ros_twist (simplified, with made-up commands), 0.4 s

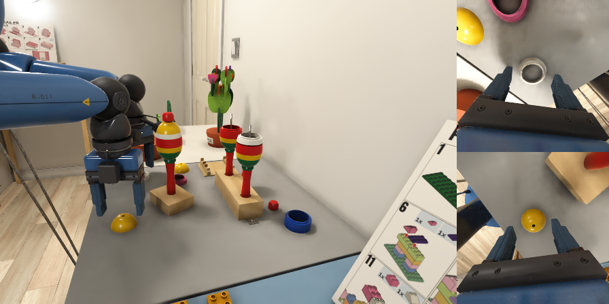R 289 -38 43, 0 0 -100, 97 -23 0, 67. L 320 192 35, 0 0 -100, -80 -60 0, 74. Base. Camera 347 -536 339, 31 89 -34, 95 -31 4

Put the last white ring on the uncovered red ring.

right_twist: {linear: {x: 0.000, y: 0.000, z: 0.000}, angular: {x: 0.00, y: 0.00, z: 0.00}}
right_gripper: {position: 0.067}
left_twist: {linear: {x: 0.000, y: 0.000, z: -0.002}, angular: {x: 0.00, y: 0.00, z: 0.00}}
left_gripper: {position: 0.074}
cmd_vel: {linear: {x: 0.000, y: 0.000}, angular: {z: 0.000}}
